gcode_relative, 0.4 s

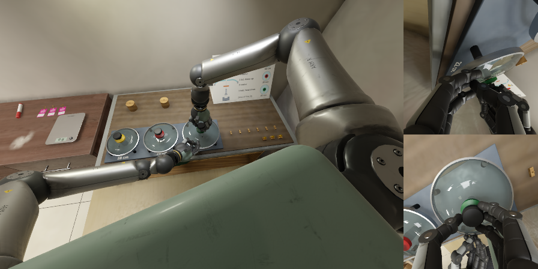R 505 -180 120, 1 0 -100, -63 -78 -1, 36, tips 0 -23 144, 23 22 146, 0 30 147, -23 15 144. L 427 -116 79, 41 -71 -57, 89 18 42, 0, tips 0 7 140, 23 10 139, 0 -6 146, -23 4 143. Base. Camera 114 -25 733, 47 -20 -86, -38 -92 0

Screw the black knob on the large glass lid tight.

T1 G91 G1 X2.0 Y-2.1 Z0.2 A0.5 B-0.1 C-44.5 S20.8
T1 M100 (thumb) 0.0 -1.3 1.0
T1 M100 (ring) 0.0 1.7 0.7
T2 G91 G1 X0.5 Y-0.3 Z-1.0
T2 M100 (thumb) 0.0 -4.5 -2.1
T2 M100 (index) 0.0 1.6 -0.6
T2 M100 (middle) 0.0 2.6 -0.6
T2 M100 (ring) 0.0 2.4 -1.2
